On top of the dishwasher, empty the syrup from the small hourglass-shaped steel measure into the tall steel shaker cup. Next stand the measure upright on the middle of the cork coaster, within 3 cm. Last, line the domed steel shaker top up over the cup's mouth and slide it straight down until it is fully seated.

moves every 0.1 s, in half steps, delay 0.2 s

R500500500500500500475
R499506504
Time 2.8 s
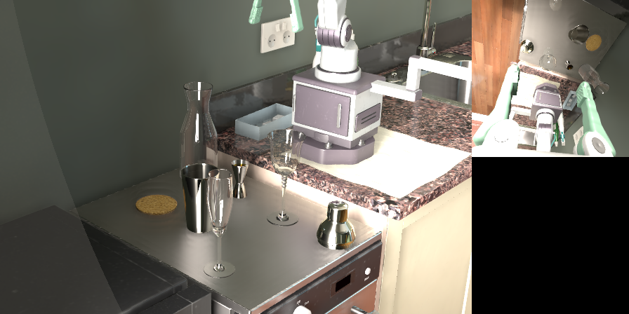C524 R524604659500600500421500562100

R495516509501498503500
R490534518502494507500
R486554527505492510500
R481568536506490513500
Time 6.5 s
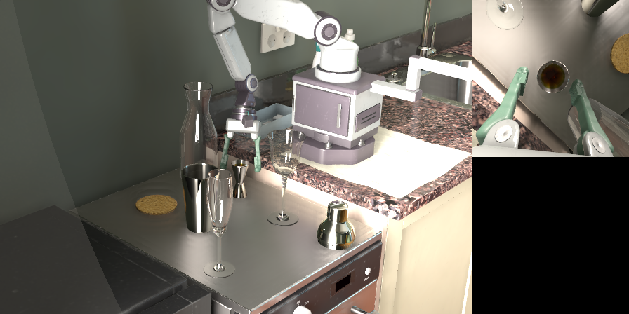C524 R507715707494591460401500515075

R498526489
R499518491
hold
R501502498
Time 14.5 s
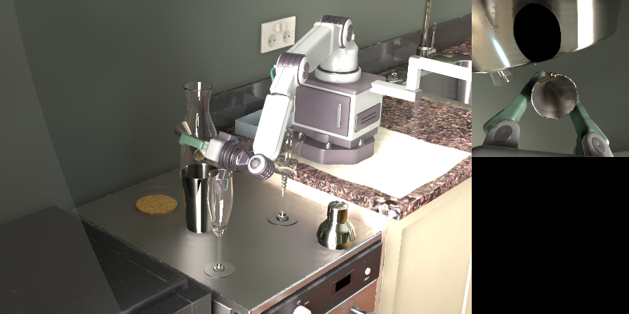C524 R474676670425500566442454433020

hold
hold
hold
hold
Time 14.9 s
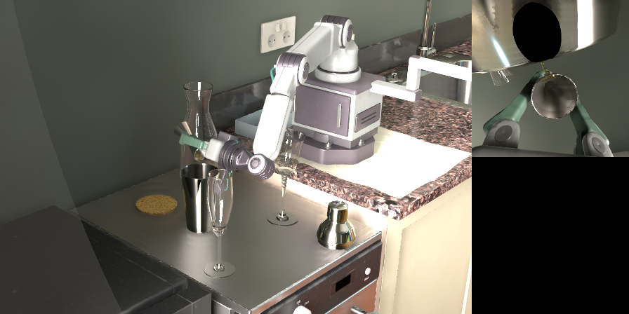C524 R474676670425500566442454433020

hold
hold
hold
hold
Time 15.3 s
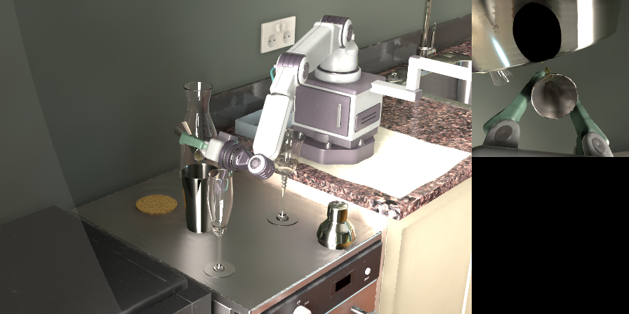C524 R474676670425500566442454433020

hold
hold
hold
hold
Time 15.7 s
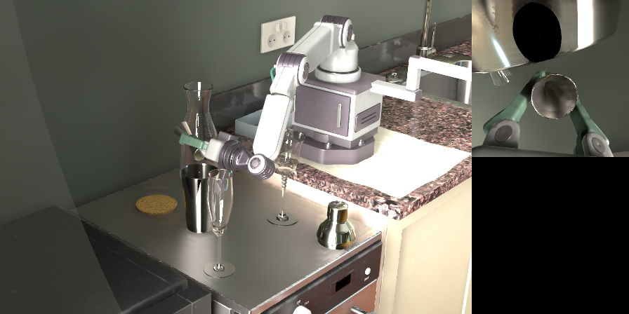C524 R474676670425500566442454433020

hold
hold
hold
hold
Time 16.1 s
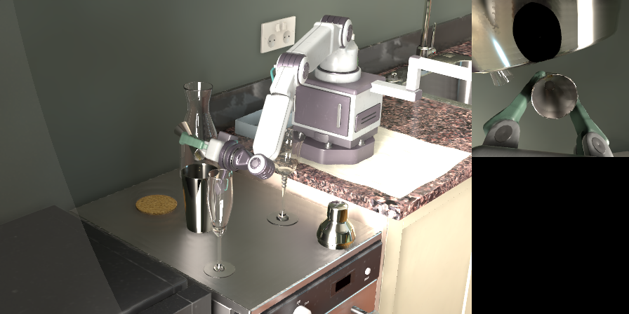C524 R474676670425500566442454433020

hold
hold
hold
hold
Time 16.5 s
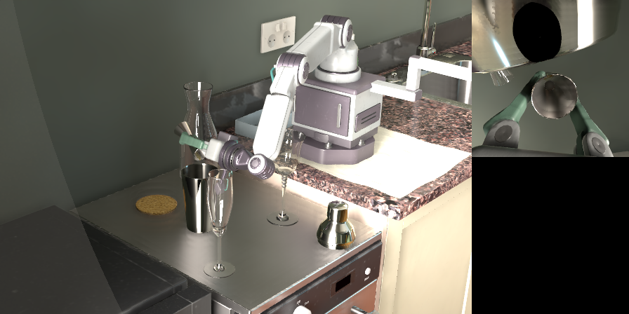C524 R474676670425500566442454433020

hold
hold
hold
hold
